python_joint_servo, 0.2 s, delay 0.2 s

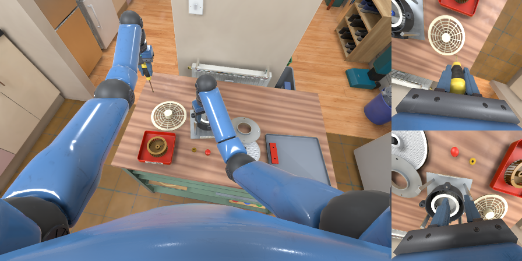R joints -19 26 83 0 -108 -1, 561 -46 167, 1 1 -100, -34 94 0, 36. L joints 0 62 38 0 -100 -1, 738 214 290, 0 0 -100, 1 100 0, 27. Torso joints 845. Base. Head -1 61. Camera 96 -1 873, 49 -1 -87, -2 -100 0
right.servo_j([-0.339, 0.460, 1.448, 0.002, -1.893, -0.010])
right.gripper.move(0.036)
left.servo_j([-0.002, 1.089, 0.660, 0.001, -1.749, -0.012])
left.gripper.move(0.027)
torso.move(0.845)
base.move(0.000, 0.000, 0.000)
head.move(-0.019, 1.061)

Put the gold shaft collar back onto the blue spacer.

right.servo_j([-0.458, 0.296, 1.564, 0.006, -1.856, 0.012])
left.servo_j([-0.002, 1.090, 0.659, 0.001, -1.748, -0.012])
left.gripper.move(0.000)
